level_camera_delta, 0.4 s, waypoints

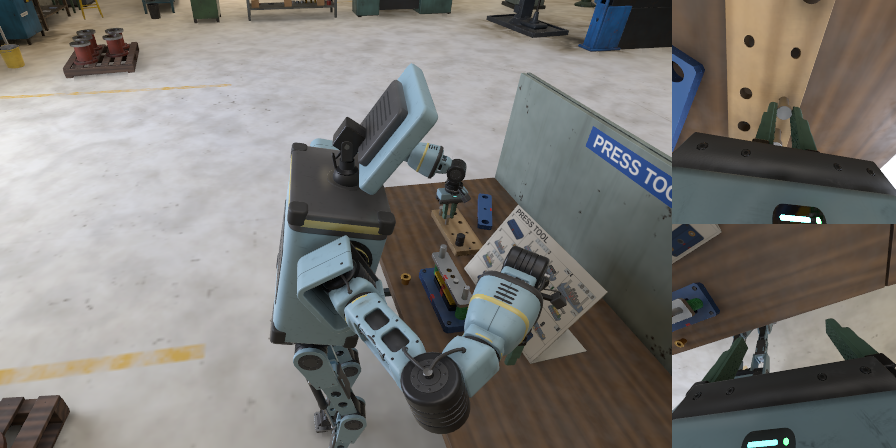R 363 772 614, 0 100 1, 6 1 -100, 110. L 454 1018 1420, 0 100 0, -99 0 -15, 20. Base. Camera 1087, 0 60 80, 100 0 0

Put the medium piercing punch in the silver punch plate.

R500500500 L499456498500500500480 B500500500
